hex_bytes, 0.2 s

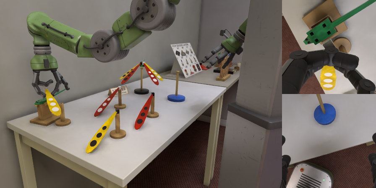R 357 143 1005, -47 79 39, 74 11 66, 126, tips 18 -74 147, 18 74 147, -18 74 147, -18 -74 147. L -369 232 792, -1 100 0, 81 1 58, 47, tips 18 85 142, 18 21 103, -18 -16 147, -18 15 147. Base. Camera 1162, 0 29 96, 100 -1 0

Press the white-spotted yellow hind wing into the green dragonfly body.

8008008008008008000008008008008008008008008008008008008008067F983F800800800A0F800800800800800800800800800800800800800800800
